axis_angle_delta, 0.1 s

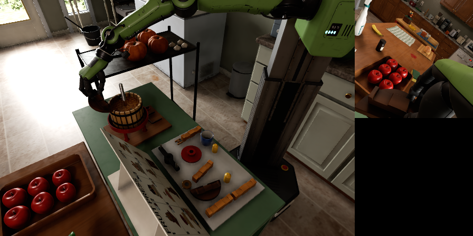R 331 -815 291, 14 -9 -99, 82 -55 17, 16, tips 14 30 124, 23 61 126, 5 62 125, -10 43 56. Base. Camera 904 -361 771, -71 -16 -68, -21 98 -2

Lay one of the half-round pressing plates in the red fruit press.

position: 1.5 0.4 -2.2; rotation: -0.62 -0.07 -0.78 5.8; gripper: 0.1; thumb: 0.4 2.9 -1.1; index: -0.3 -1.6 -0.5; middle: 0.1 -1.1 -0.5; ring: 0.0 0.0 0.0
base: 0.0 0.0 0.0
